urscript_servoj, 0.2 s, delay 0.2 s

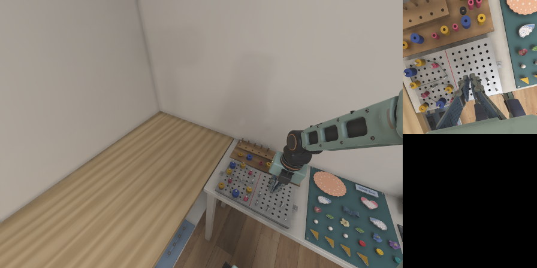R joints -3 20 21 124 -15 33 29, 420 146 74, 10 2 -99, 11 -99 -1, 6. Torso joints 309. Base. Camera -13 185 646, 60 45 -66, 60 -80 0
servoj([-0.0475, 0.3424, 0.3677, 2.1593, -0.2660, 0.5746, 0.4996])
rq_move(243)
set_torso([0.309])
set_base([0.000, 0.000, 0.0000])

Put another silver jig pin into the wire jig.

servoj([-0.0474, 0.3504, 0.3553, 2.1874, -0.2798, 0.5435, 0.5037])
rq_move(255)
